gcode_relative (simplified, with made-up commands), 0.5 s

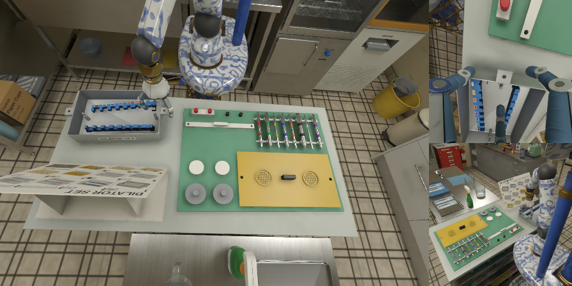R 366 -165 99, -2 -1 -100, 96 -27 -2, 99, tips 0 -57 147, 50 29 147, -50 29 147. Base. Camera 811 1 732, -42 7 -91, -2 100 8

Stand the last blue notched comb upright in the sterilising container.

G91 G1 X-2.7 Y-119.3 Z-2.9 A0.7 B0.2 C12.9 S99.9
